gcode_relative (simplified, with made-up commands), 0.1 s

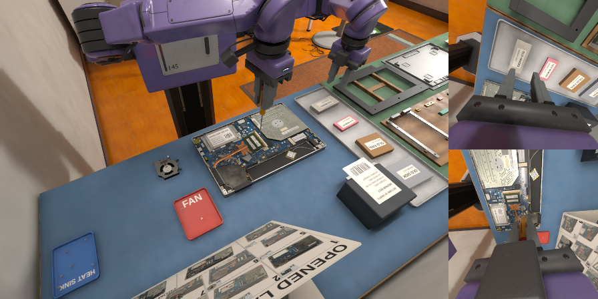R 459 112 1028, -1 0 -100, 97 26 -1, 16. L 349 431 922, 0 0 -100, 93 37 0, 34. Base. Camera 846 -100 1390, -60 16 -78, 32 95 -4

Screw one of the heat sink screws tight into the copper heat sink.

T1 G91 G1 X0.1 Y-0.9 Z0.0 A0.0 B0.0 C0.0 S0.4
T2 G91 G1 X0.5 Y-0.6 Z-0.2
M100 (base) 0.0 0.0 -0.1
